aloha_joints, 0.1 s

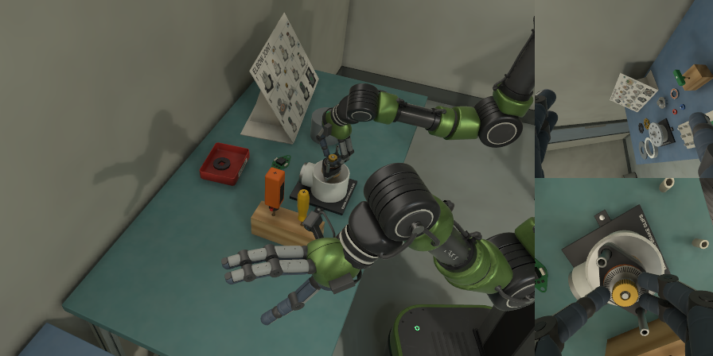R joints 2 1 103 -28 -75 -135, 519 -283 969, 0 0 -100, -69 73 0, 27, tips 0 -22 145, 12 22 146, -12 22 146. L joints 15 30 111 0 -109 0, 717 391 1312, 92 25 -32, -31 -8 -95, 126, tips 0 75 145, 12 -74 147, -12 -74 147. Torso joints 777. Base. Camera 696 751 1888, 1 -72 -70, -100 -1 0
[0.262, 0.518, 1.930, 0.001, -1.895, 0.001, 1.00, 0.000, 0.075, 0.145, 0.012, -0.074, 0.147, -0.012, -0.074, 0.147, 0.030, 0.024, 1.796, -0.488, -1.315, -2.358, 0.21, 0.000, -0.022, 0.145, 0.012, 0.022, 0.146, -0.012, 0.022, 0.146, 0.777, 0.000, 0.000, 0.000]

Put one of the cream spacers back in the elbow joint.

[0.262, 0.518, 1.929, 0.001, -1.894, 0.001, 1.00, 0.000, 0.075, 0.145, 0.012, -0.074, 0.147, -0.012, -0.074, 0.147, 0.029, 0.030, 1.834, -0.483, -1.354, -2.379, 0.24, 0.000, -0.024, 0.146, 0.012, 0.024, 0.146, -0.012, 0.023, 0.146, 0.777, 0.000, 0.000, -0.001]
